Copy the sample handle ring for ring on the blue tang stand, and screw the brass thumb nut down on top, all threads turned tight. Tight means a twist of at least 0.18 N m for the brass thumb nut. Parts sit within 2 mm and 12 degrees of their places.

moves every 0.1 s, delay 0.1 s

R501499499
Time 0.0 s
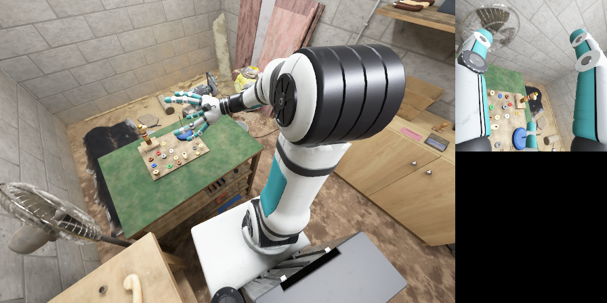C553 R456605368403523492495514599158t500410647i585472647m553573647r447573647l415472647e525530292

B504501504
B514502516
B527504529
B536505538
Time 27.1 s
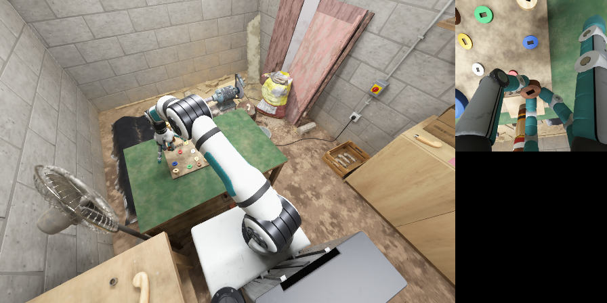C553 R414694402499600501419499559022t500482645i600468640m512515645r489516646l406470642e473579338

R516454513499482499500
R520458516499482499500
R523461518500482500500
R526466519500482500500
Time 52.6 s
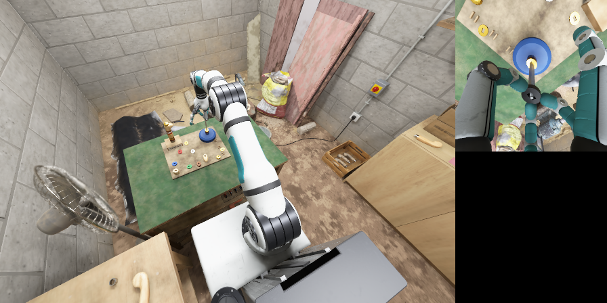C553 R464676444501600500471500596026t500479632i589471645m513517632r487517632l411471645e498579354

R501515499
R501520499t500503498m498498498r502498498
R501526499t500501499m499499499r501499499
R501528499t500499500m500501500r500501500
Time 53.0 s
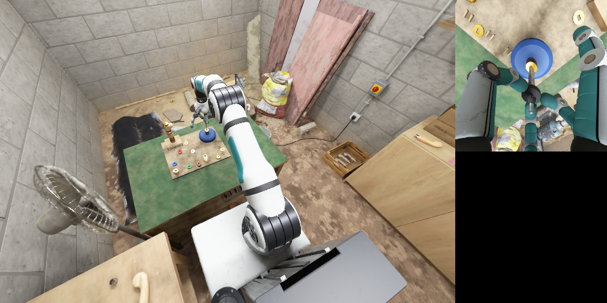C553 R464683444501600500471500596026t500479632i589471645m513517632r487517632l411471645e498583356

R501522499
R501515499t500499500m501501500r499501500
R501507499t500499500r499501500
Rt500497500i502499499m502503500r498503500l498499499
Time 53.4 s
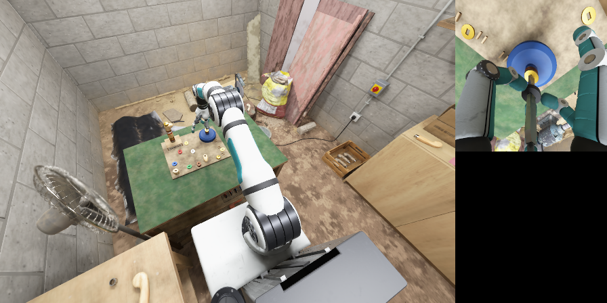C553 R464694444501600500471500596029t500477632i589471645m513518632r487518632l411471645e497588357

Rt500495500i509497495m503504500r497504500l491497495
Ri513496493l484495491
Ri517495490l484495490
R501493499t500500501i514496490m500501500r500501500l486495490
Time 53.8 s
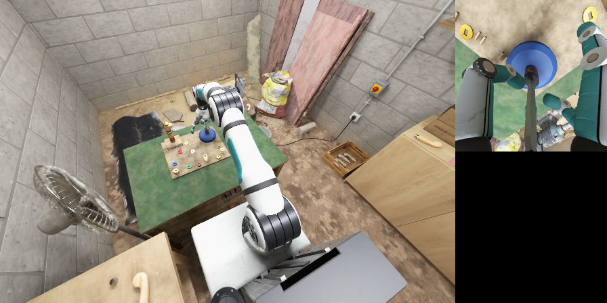C553 R464694444501600500471500596037t500473632i596469641m516521632r484521632l403469641e497589358

R502481499t500501500i510497492l491497493
R502468499l494498495
R501456499i506498494l497499497
R504451496499503500500
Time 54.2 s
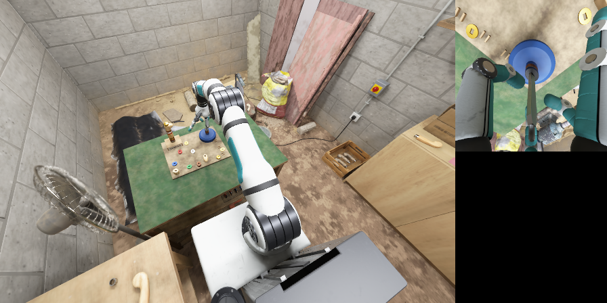C553 R464687444501600500471500596038t500473633i608465634m516522632r484522632l389464631e498584356

R511454488499508500500
R519469480500513500500i504498496l497499497
R525491474500516501500
R527511472499518500500
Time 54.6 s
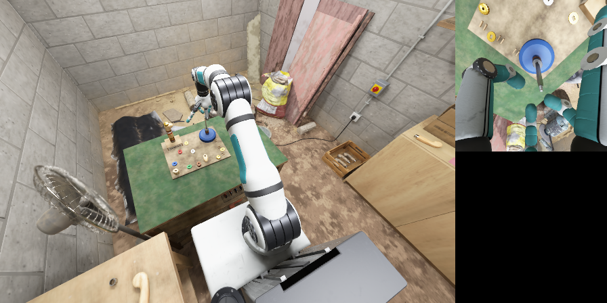C553 R468669439500600500482500598038t500473632i610465632m516522632r484522632l390464631e501570350

R525521475500519500500i504499496l498499498
R521525478500518500500
R519527480500518500500i503499497l499500499
R518528481500518500500i503499497
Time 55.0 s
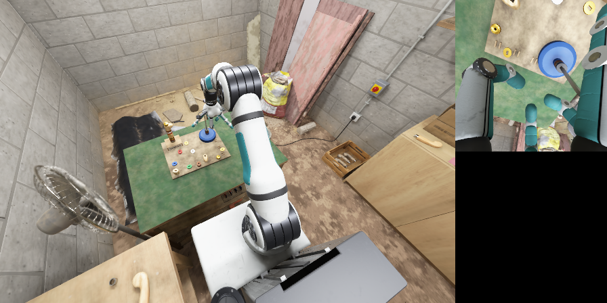C553 R478677429500600500510500600038t500473632i611464631m516522632r484522632l387463629e505562345

R517530482500518500500
R515532484500518500500
R514535486500518500500
R512537487500518500500l498499498
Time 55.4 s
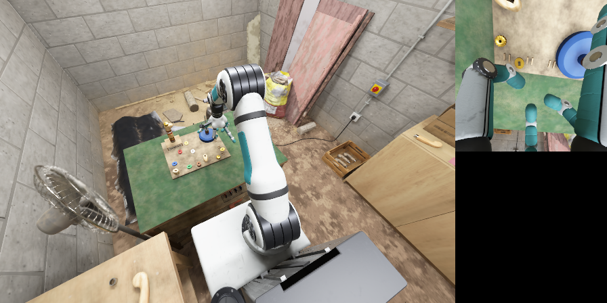C553 R485690421500600500537500593038t500473632i612464630m516522632r484522632l389464631e507562346

R511541488500518500500
R508540491500515500500
R505533495501509500500l499500499
R502521498501504500500
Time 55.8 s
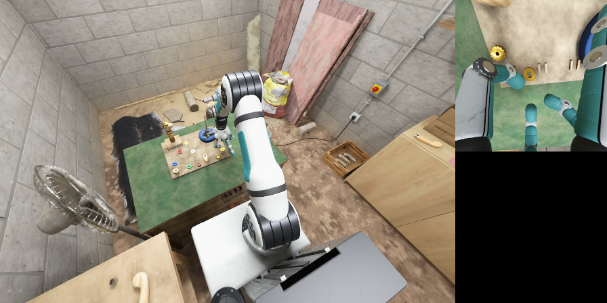C553 R489708416500600499560500580038t500473632i612464630m516522632r484522632l387463629e507569351

R501509499
hold
Rl498499498
hold
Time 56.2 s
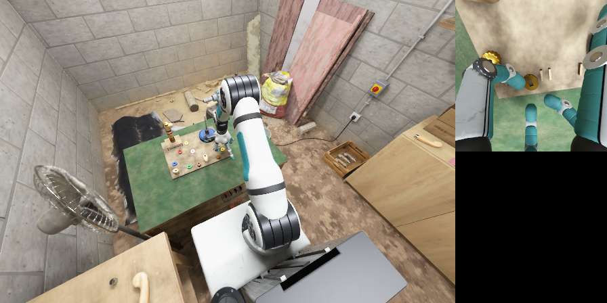C553 R490714416500600500563500578038t500473632i612464630m516522632r484522632l389464631e507573353

R501501499
R501506499l499500499
R500511499
R500512499
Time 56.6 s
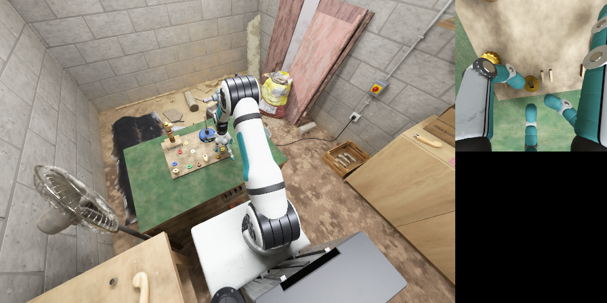C553 R490716416500600500563500578038t500473632i612464630m516522632r484522632l387463629e507573354

R501511499
R501508499
R501504500t500503500i501500499m498498500r502498500
Rt500506500m496495500r504495500
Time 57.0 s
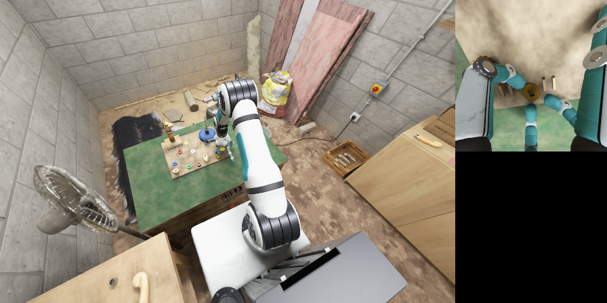C553 R490721416500600500563500578038t500473632i612464630m516522632r484522632l387463629e506577356

R500500499t500509500m494492500r506492500
R500500499t500502500m499498500r501498500
Rt500501499i501499499m499498499r501498499l502500502
Rt500501498i499500501m499499498r501498498l505501504
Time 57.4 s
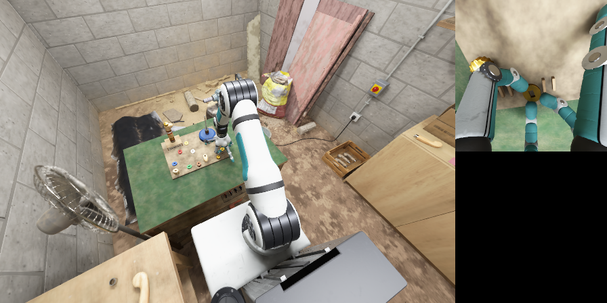C553 R490721416500600500563500578026t500479632i610464631m512517633r487518633l387463629e506577356

Rt500503498i497501502m498498498l506502505
R501495499i496501503m499498499l505502505
R501486499l506502505
R500475501500496500500i494502505m499498499r502498499l506502505
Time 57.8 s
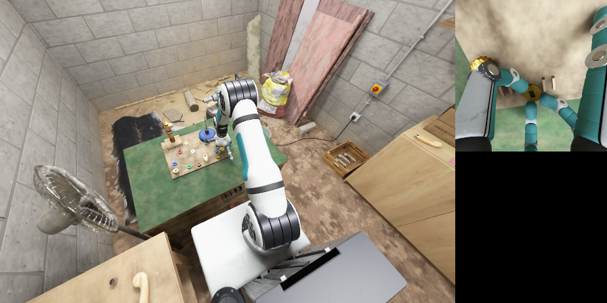C553 R490720416500600500563500578025t500480631i607465634m512517632r487517632l392465634e506577355

R498465503500489500500t500503499i494502505m498497499
R496462504500485500500i494502505m499498499l505502503
R494463506500483500500i495502504m498497498r502497498l505501503
R493466508499482500500t500504498r503497498l505502503
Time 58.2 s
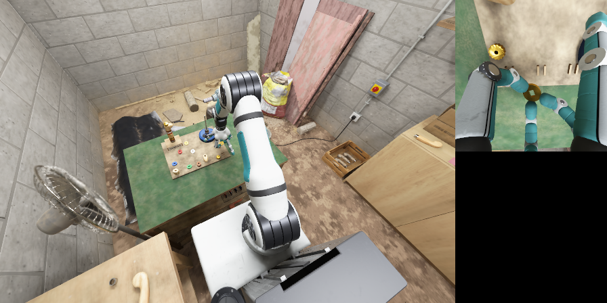C553 R488705418500600500548500588025t500480632i602467639m512517632r488517632l399467639e507569351

R492468509499483500500t500504497i499500501r503496497l507502504
R492470509500483500500
R491471510500482500500l506502503
R491473510500482500500l504501502
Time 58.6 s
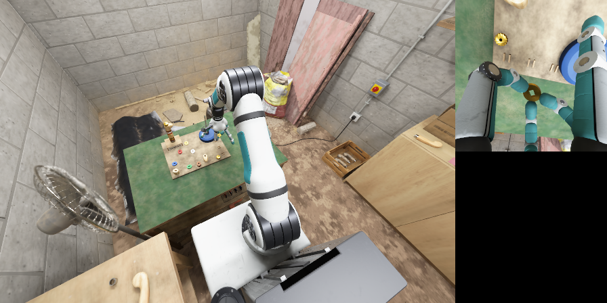C553 R484692422500600500523500597025t500480632i599467641m512517632r488517632l406469643e507564347

R490474511500483500500l504501502
R490474511500483500500
R489474512500483500500
R488475513500483500500
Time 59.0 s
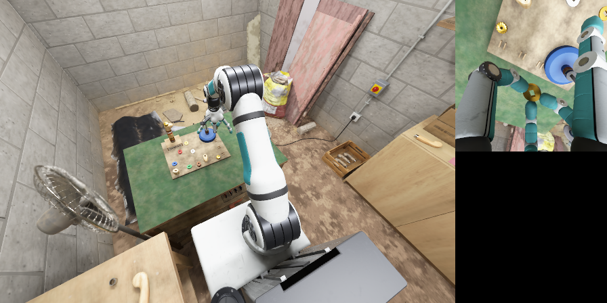C553 R480680427500600500496500600025t500480632i599467641m512517632r488517632l410471645e506562345

R487476514500482500500
R486476515500482500500
R485476517500483500500
R483478519500483500500
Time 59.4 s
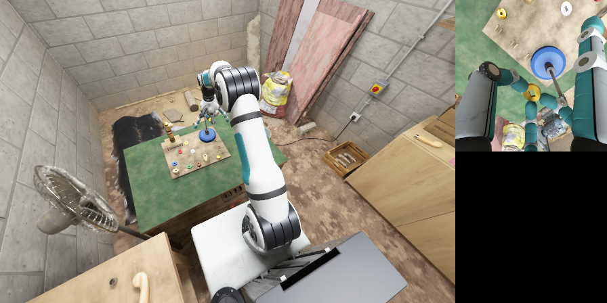C553 R473670434500600500469500595025t500480632i599467641m512517632r488517632l410471645e504563346

R480481522500483501500
R481490520500486501500
R487503514500492500500
R493509508500497500500i501500499r503497498
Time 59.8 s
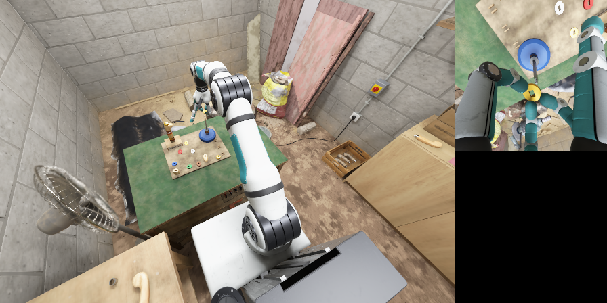C553 R465664443500600500449500586025t500480632i599467641m512517632r488517632l410471645e501571350

R498506503t500503498m498498499r502498498
hold
Ri503499498l499500499
hold
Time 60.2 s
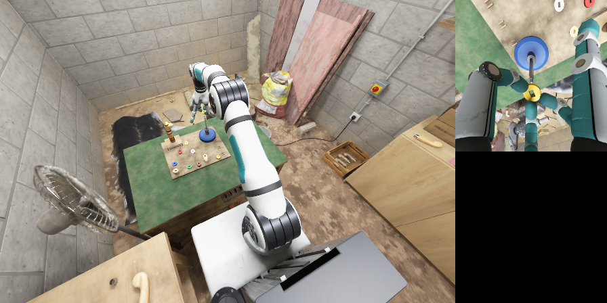C553 R464666444500600500447500585025t500480632i596469643m512517632r488517632l410471645e499576352

R501502499501499500500
R502508499501498500500
R502512499501497500500
R502513500
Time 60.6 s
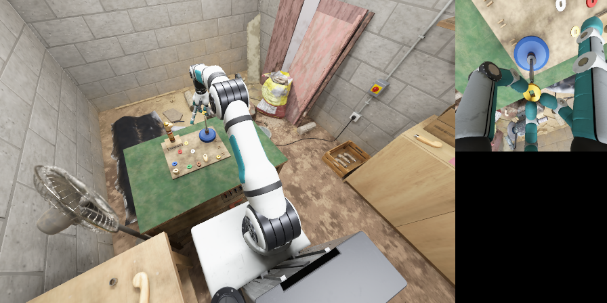C553 R464669444500600501446499584025t500480632i598468641m512517632r488517632l410471644e499576352

R501510500
R501508499
R501508499
R501509499
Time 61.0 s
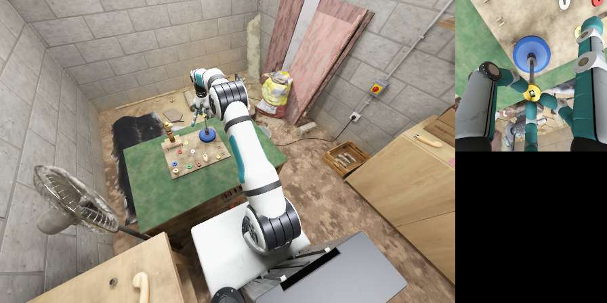C553 R464674444500600501445499583025t500480632i598468641m512517632r488517632l410471644e499577353

R501509499
R501509499
R501512499
R501518499
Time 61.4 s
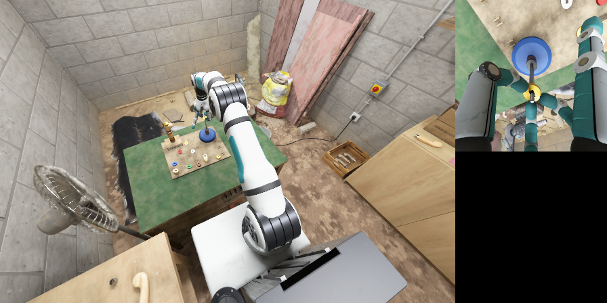C553 R464678444500600501445499583025t500480632i598468641m512517632r488517632l410471644e498579354

R501524499t500501499m499499499r501499499
R501527499t500501500i501500500m500499500r501500500
R501526499t500499500m500501500r500501500
R501519500m501501500r499501500
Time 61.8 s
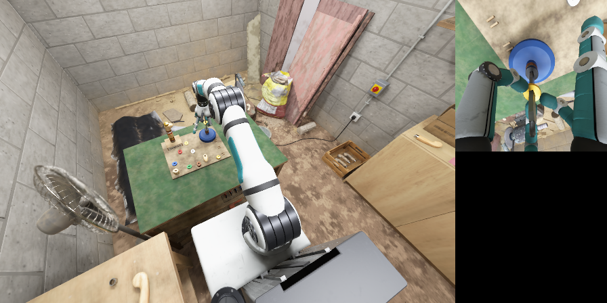C553 R464690444500600501445499583025t500480632i599468641m512517633r488517632l410471644e498584356

R501511499t500498500m501502500r499501500
R501504499t500495500i506498495m503504500r497504500l490497495
Rt500493500i510497492m504505500r496505500l484495490
Ri511497492l485495490
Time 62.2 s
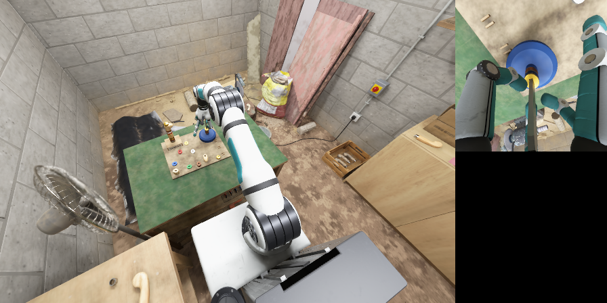C553 R464694444500600501445499583031t500477632i601467639m514519632r486519632l405469642e497588357

Ri509497493l488496491
R501493499l492497494
R501480499t500498500i503499497m501502500r499501500l494498495
R502466499
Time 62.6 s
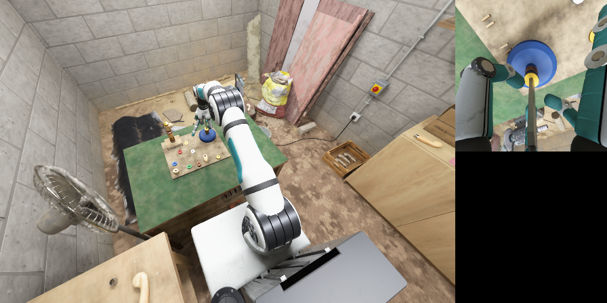C553 R464692444500600501445499583040t500472632i612464630m516523633r483523632l389464631e497587357

R502454499m501501500l499500499
R498452493500501500500i503499497l496499497
R490459480500503500500l496499496
R482474467500505500500l498499498
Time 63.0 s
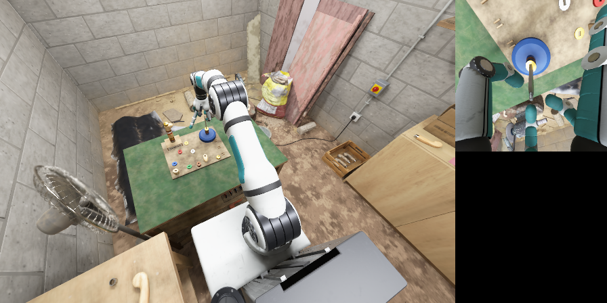C553 R463674442500600502446498584042t500471632i611464631m517524633r483523632l389464631e498577353

R478492459499507500500
R476505455499508500500
R475513455499509500500
R476517456500509500500
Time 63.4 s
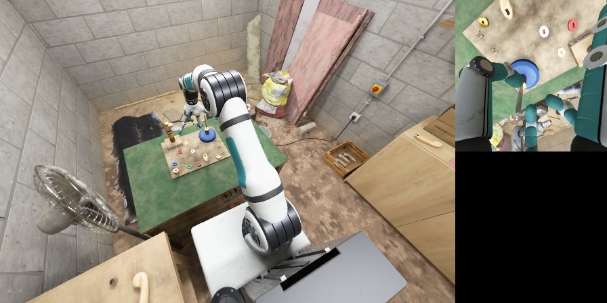C553 R453672424500600501455499589042t500471632i612464630m517524633r483523632l387463629e495565343

R477520456500509500500
R478521457499510501500
R478522458499510501500
R478524459499510501500
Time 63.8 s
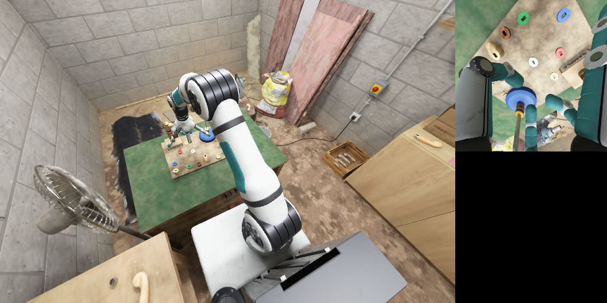C553 R442681406500600501469499595042t500471632i612464630m517524633r483523632l388463629e490560336

R478525459499510500500
R479527460500509500500
R480529461500509501500
R481531462499508501500
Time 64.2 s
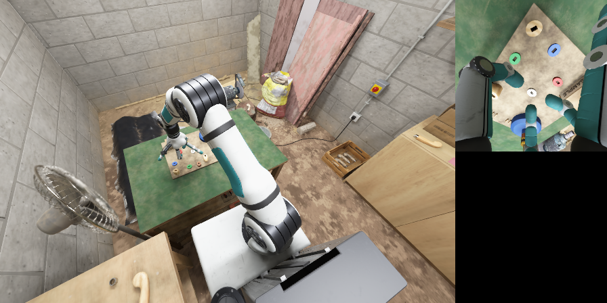C553 R432693388501600501484499599042t500471632i612464630m517524633r483523632l388463629e483561332

R482532465499507501500
R485530471500506501500
R491525481
R496518490500501500500
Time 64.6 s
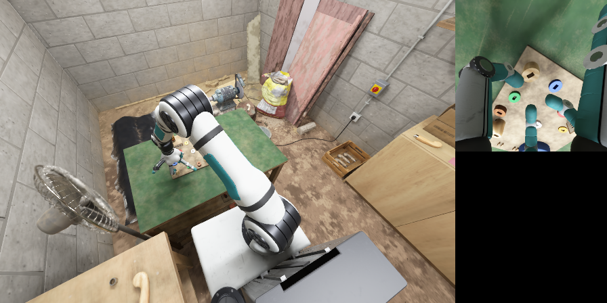C553 R424707374500600500494500600042t500471632i612464630m517524633r483523632l388463629e474566329

R499508496
hold
hold
hold
R502504500
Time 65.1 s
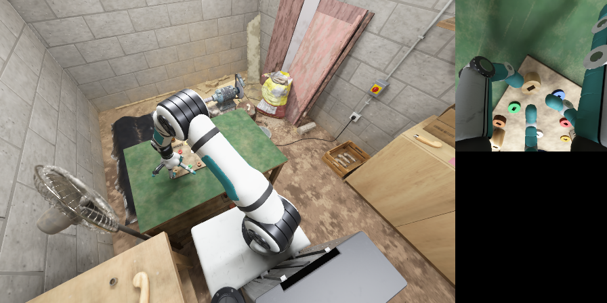C553 R423711373500600500494500600042t500471632i612464630m517524633r483523632l388463629e472569329

R502509500
R501512500
R501511500t500502500i501500499m499499500r501499500
R501508500t500506500m497496500r503496500
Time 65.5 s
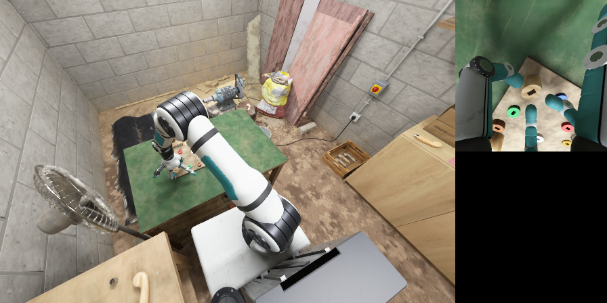C553 R423714373500600500494500600042t500471632i612464630m517524633r483523632l388463629e471572330

R501506499t500509500m495493500r505493500
R501503499t500510500m493491500r506491500
Rt500500501m499499500r500499500
Rt500501498i501499499m499498498r501498498l501500501
